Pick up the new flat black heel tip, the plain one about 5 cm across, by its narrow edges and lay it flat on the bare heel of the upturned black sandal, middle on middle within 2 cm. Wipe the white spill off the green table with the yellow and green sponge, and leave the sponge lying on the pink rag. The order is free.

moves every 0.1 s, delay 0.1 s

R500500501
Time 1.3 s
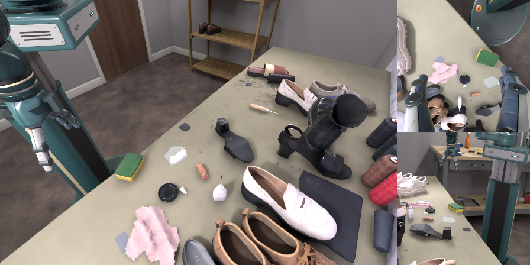C544 R427573317500600500486500599105t500437622i510562623m490562623e425459326

R500502501
R500507501e500508500
R500515501e500515500
R499522502e500522501
R500527502e501527501
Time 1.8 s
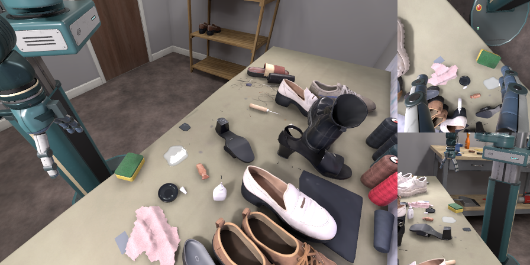C544 R427577317500600500486500599105t500437622i510562623m490562623e425463325

R500526501e501526501
R500520501e500521501
R500519501e500519500
R499520501e500521500
R499519501e500520501
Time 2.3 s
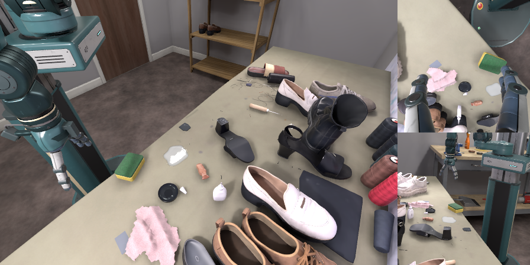C544 R427590317500600500486500599105t500437622i510562623m490562623e425475326

R500515501e500516500
R500515501e500515500
R500515501e500515500
R500513501e499514500
R500508501e498508500
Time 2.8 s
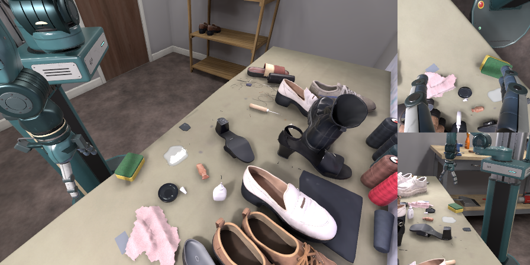C544 R427599317500600500486500599105t500437622i510562623m490562623e425485326

hold
hold
hold
R500500501
hold
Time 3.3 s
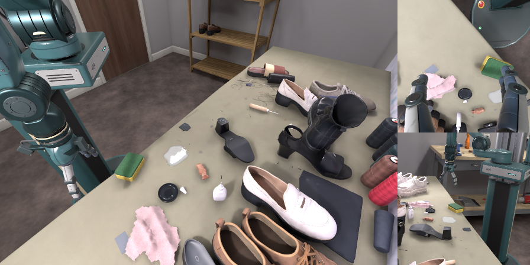C544 R427600317500600500486500599105t500437622i510562623m490562623e425487326

hold
hold
hold
hold
hold
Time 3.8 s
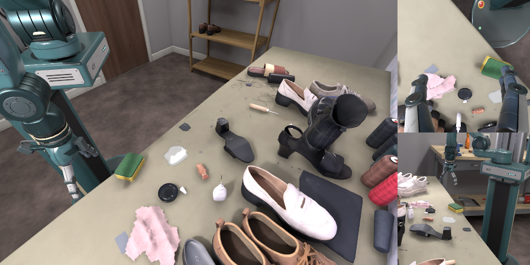C544 R427600317500600500486500599105t500437622i510562623m490562623e425487326

hold
hold
hold
R501500502500499500500t500501500i500499500m500499500
R505501508500495500500t500509500i500491500m500491500
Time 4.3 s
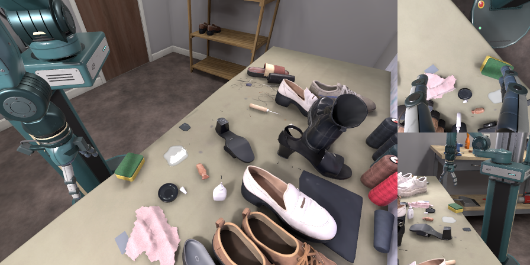C544 R427600317500600500485500599105t500437622i510562623m490562623e425487326

R511502517500489500500t500512500i500488500m500488500
R518503528500482500500t500511500i500489500m500489500
R522504536500476500500t500509499i500490499m500490499
R525506542500472500500t500507499i500490497m500490497
R526506544500470500500t500506500i500489495m500489495
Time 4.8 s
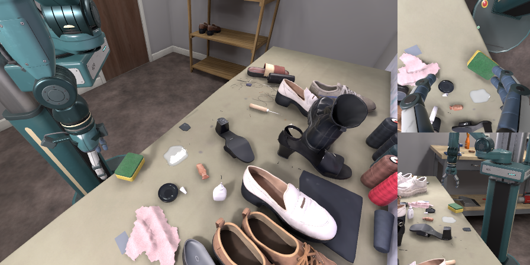C544 R435602330500600500456500590082t500451622i510547623m490547623e432488336

R527506545500470500500t500506498i500488490m500488490
R528506545500470500500t500507496i500494494m500494494
R528506545500469500500t500507493i500496494m500496494
R527506544500469500500t500508491
R526506542500469500500t500508499i500494497m500494497
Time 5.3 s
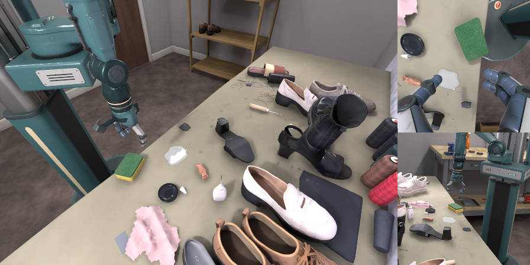C544 R451605354500600500415500552059t500461618i510534614m490534614e446491359

R526506540500468500500t500497503i500500499m500500499
R525507539500469500500t500499500
R525508539501470500500t500504498i500498500m500498500
R525509540501471500500t500514496i500492499m500492499
R526510541500471499500t500501496i500501500m500501500
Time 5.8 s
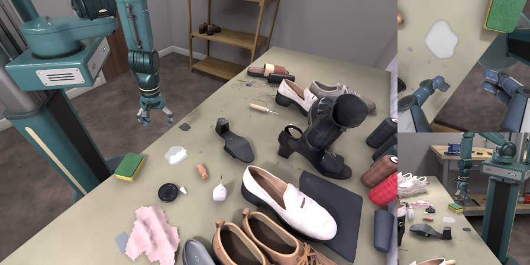C544 R465609375499600500400499497051t500466615i510532613m490532613e458495379

R527510542500470499500
R527511542501469499500
R525511538501470500500
R522510534500472500500
R517507525500479499500
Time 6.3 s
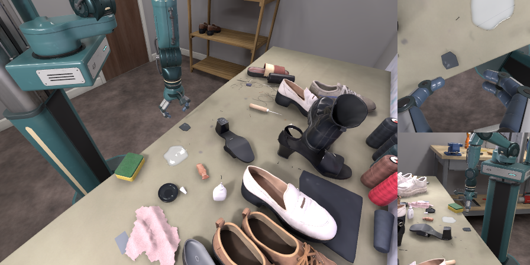C544 R480616399499600499420499440053t500465612i510533613m490533613e473502401

R512505517501486499500
R505502508501493500500
R502500502
hold
R499499499500500499500
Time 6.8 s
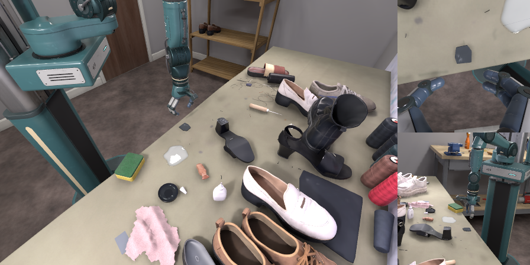C544 R484618404499600500428499430054t500465612i510534613m490534613e476504406

hold
hold
R500508499
R501518498501501500500
R500527499501502500500
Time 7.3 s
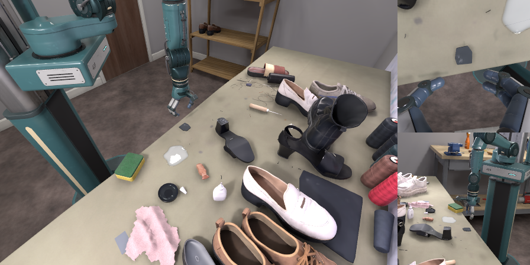C544 R484621404500600500428500431054t500465612i510534613m490534613e475508406

R500533499500502500500
R500534499
R501530499500501500500
R500523499500501499500
R500517499
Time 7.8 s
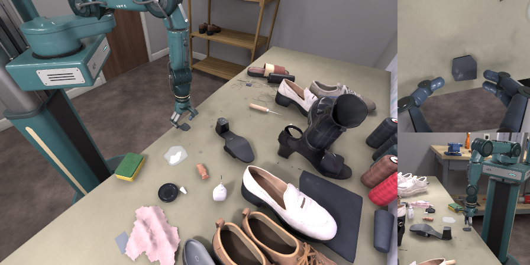C544 R484638404499600500426500433054t500465612i510534613m490534613e476524406

R499512500
R500509500
R499508499t500500501
Ri500500502m500500502
hold
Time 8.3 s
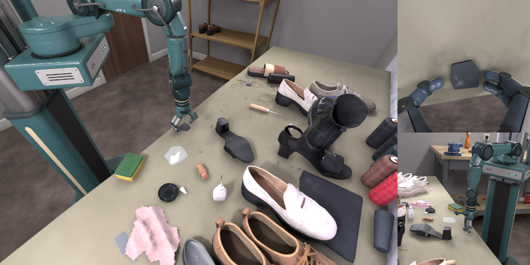C544 R484640404501600500426500433054t500464610i510534611m490534611e476527406

Rt500501503m500501503
Rt500504500i500495499m500495499
R500506500t500507498i500495498m500494498
R500505500
Ri500496499
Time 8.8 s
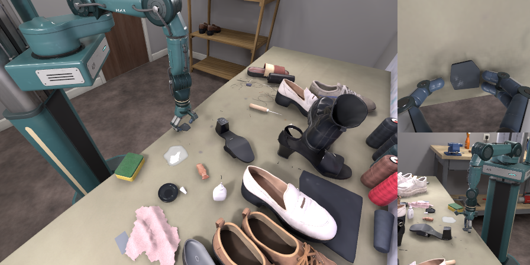C544 R484640404500600500426500433049t500467609i510531610m490530610e476527406

Ri500495500m500495500
Rt500503500i500495500m500495500
Rt500508500i500495500
Rt500506500i500495500m500495500
Rt500499500i500498500m500500501
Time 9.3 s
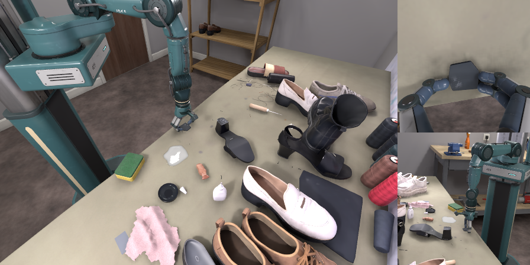C544 R484641404500600500426500433038t500473608i510526609m490526609e476527406

Rt500500499m500498500
Rt500501499i500497499m500497499
Ri500498500
Rt500503500i500497500m500497500
hold
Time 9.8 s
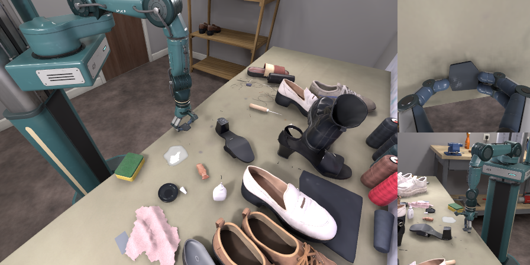C544 R484641404500600500426500433037t500473607i510525608m490525608e476527406

hold
hold
hold
hold
hold
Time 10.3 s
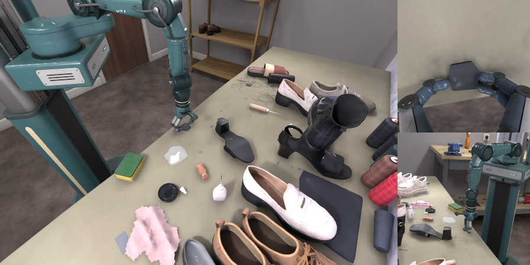C544 R484641404500600500426500433037t500473608i510525608m490525608e476527406

hold
hold
hold
hold
hold
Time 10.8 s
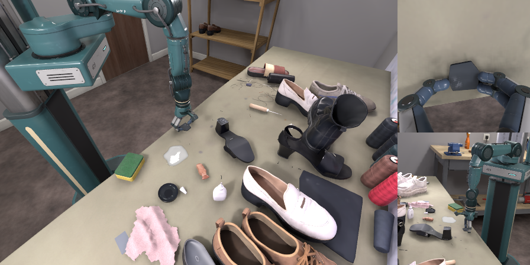C544 R484641404500600500426500433037t500473608i510525608m490525608e476527406

hold
Re510500497
Re516499495
Re502501500
Re502501500
